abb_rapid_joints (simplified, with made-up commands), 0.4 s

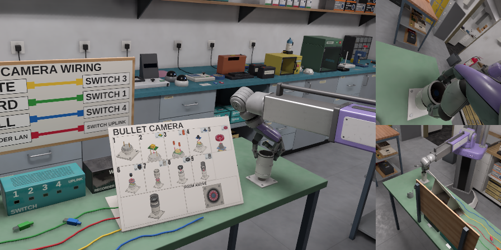R joints 13 87 193 -26 -113 133, 619 -217 102, 0 0 -100, -86 -50 0, 49, tips 14 14 122, 24 77 123, 6 78 123, -7 29 64, -17 31 56. Torso joints 694. Base. Camera 300 890 604, 47 -81 -35, -85 -53 8
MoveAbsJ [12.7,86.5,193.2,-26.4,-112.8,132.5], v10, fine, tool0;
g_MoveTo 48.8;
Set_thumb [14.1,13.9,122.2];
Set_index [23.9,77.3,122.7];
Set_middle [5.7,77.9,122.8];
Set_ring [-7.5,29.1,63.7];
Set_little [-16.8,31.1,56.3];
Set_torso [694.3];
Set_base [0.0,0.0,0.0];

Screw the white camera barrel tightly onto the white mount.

MoveAbsJ [12.7,86.4,191.6,-26.7,-112.5,131.8], v20, fine, tool0;
g_MoveTo 49.0;
Set_thumb [13.6,13.2,122.2];
Set_index [23.9,78.3,122.7];
Set_middle [5.7,78.9,122.8];
Set_little [-16.3,31.2,57.2];
